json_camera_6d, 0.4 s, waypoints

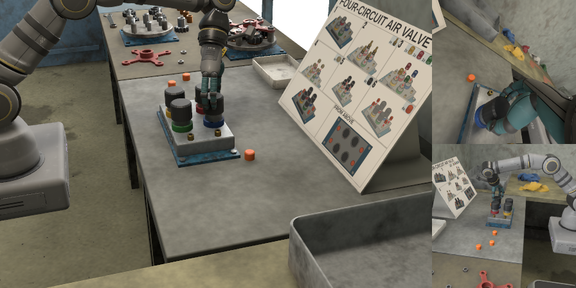R -5 -100 1118, 2 87 49, -25 48 -84, 47, tips 13 7 104, 21 67 105, 5 67 106. Base. Camera 562, -2 -87 -49
{"arm": {"position": [-0.005, -0.100, 1.118], "rotation": [0.968, 0.102, -0.230, -0.250, 0.476, -0.843], "gripper": 0.047, "thumb": [0.013, 0.007, 0.104], "index": [0.021, 0.067, 0.105], "middle": [0.005, 0.067, 0.106]}, "base": [0.000, 0.000, 0.000]}

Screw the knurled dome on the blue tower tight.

{"arm": {"position": [-0.004, -0.101, 1.119], "rotation": [0.759, -0.334, 0.559, 0.651, 0.357, -0.670], "gripper": 0.055, "thumb": [0.013, 0.005, 0.104], "index": [0.021, 0.072, 0.105], "middle": [0.005, 0.073, 0.105]}, "base": [0.000, 0.000, 0.000]}
